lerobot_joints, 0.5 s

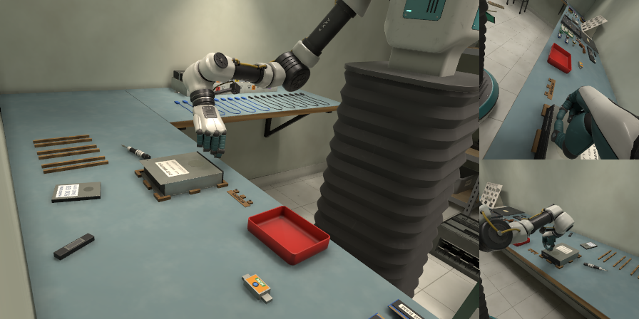R joints 11 28 88 66 -85 -69, 425 -297 862, 1 5 -100, 34 94 5, 0, tips 18 38 106, 19 53 108, 7 44 66, -10 40 59, -21 39 54. Torso joints 456. Base. Camera 978 338 1226, -66 -64 -40, -72 68 9
{"j1.pos": 10.6, "j2.pos": 28.5, "j3.pos": 88.4, "j4.pos": 65.6, "j5.pos": -85.4, "j6.pos": -69.2, "grip.pos": 0, "thumb_x.pos": 17.8, "thumb_y.pos": 38.2, "thumb_z.pos": 105.9, "index_x.pos": 19.0, "index_y.pos": 52.7, "index_z.pos": 107.9, "middle_x.pos": 6.5, "middle_y.pos": 44.0, "middle_z.pos": 66.0, "ring_x.pos": -9.5, "ring_y.pos": 40.1, "ring_z.pos": 59.1, "little_x.pos": -20.7, "little_y.pos": 39.0, "little_z.pos": 53.6, "t1.pos": 456.4, "forward.pos": 0.0, "left.pos": 0.0, "turn_left.pos": 0.0}

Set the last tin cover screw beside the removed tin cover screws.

{"j1.pos": 9.3, "j2.pos": 10.1, "j3.pos": 95.6, "j4.pos": 46.0, "j5.pos": -86.5, "j6.pos": -61.4, "grip.pos": 0, "thumb_x.pos": 18.0, "thumb_y.pos": 41.1, "thumb_z.pos": 104.3, "index_x.pos": 19.7, "index_y.pos": 50.3, "index_z.pos": 106.3, "middle_x.pos": 6.4, "middle_y.pos": 44.0, "middle_z.pos": 66.4, "ring_x.pos": -9.7, "ring_y.pos": 40.3, "ring_z.pos": 59.7, "little_x.pos": -20.3, "little_y.pos": 38.7, "little_z.pos": 53.6, "t1.pos": 456.4, "forward.pos": 0.0, "left.pos": -0.2, "turn_left.pos": 0.0}
